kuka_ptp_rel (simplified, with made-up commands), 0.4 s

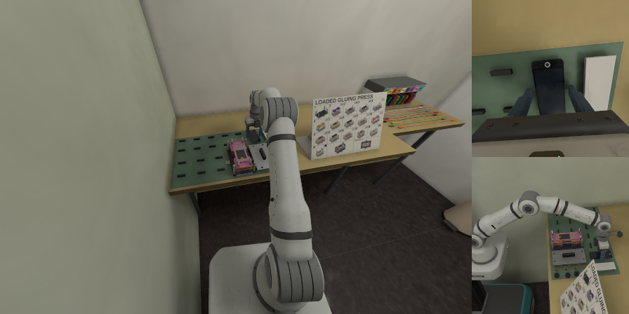R joints 4 51 62 0 66 -9, 749 -44 875, 0 0 -100, 9 -100 0, 68. Torso joints 423. Camera 4 142 1456, 69 -7 -72, -10 -99 0

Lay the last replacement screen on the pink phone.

PTP_REL {A1 0.00, A2 0.05, A3 -0.04, A4 0.00, A5 0.00, A6 -0.26}
GRIP(49.5)
